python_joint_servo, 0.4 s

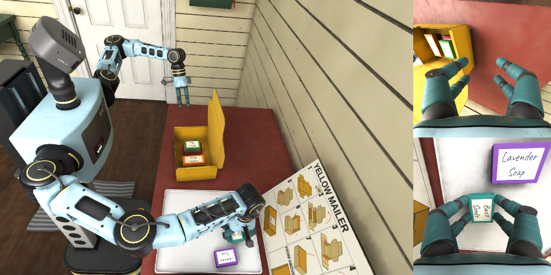R joints 82 31 -82 58 83 -90 -163, 605 -240 814, 0 0 -100, -99 -16 0, 38, tips 18 -28 130, 19 27 131, -19 28 131, -19 -27 131. L joints 61 102 -54 121 116 -75 -64, 385 344 920, 19 -38 -91, -8 91 -40, 46, tips 18 31 131, 19 -31 131, -19 -31 131, -19 31 131. Torso joints 582. Base. Camera 442 -581 1594, 5 72 -69, 100 0 8
right.servo_j([1.439, 0.535, -1.438, 1.005, 1.440, -1.565, -2.841])
right.gripper.move(0.038)
right.move_thumb(0.018, -0.028, 0.130)
right.move_index(0.019, 0.027, 0.131)
right.move_middle(-0.019, 0.028, 0.131)
right.move_ring(-0.019, -0.027, 0.131)
left.servo_j([1.064, 1.781, -0.950, 2.113, 2.018, -1.304, -1.114])
left.gripper.move(0.046)
left.move_thumb(0.018, 0.031, 0.131)
left.move_index(0.019, -0.031, 0.131)
left.move_middle(-0.019, -0.031, 0.131)
left.move_ring(-0.019, 0.031, 0.131)
torso.move(0.582)
base.move(0.000, 0.000, 0.000)

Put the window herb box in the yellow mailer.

right.servo_j([1.557, 0.581, -1.400, 1.277, 1.508, -1.721, -2.257])
right.gripper.move(0.024)
right.move_thumb(0.018, -0.014, 0.127)
right.move_index(0.019, 0.004, 0.123)
right.move_middle(-0.019, 0.004, 0.123)
right.move_ring(-0.019, -0.004, 0.123)
left.servo_j([1.063, 1.781, -0.951, 2.113, 2.017, -1.302, -1.115])
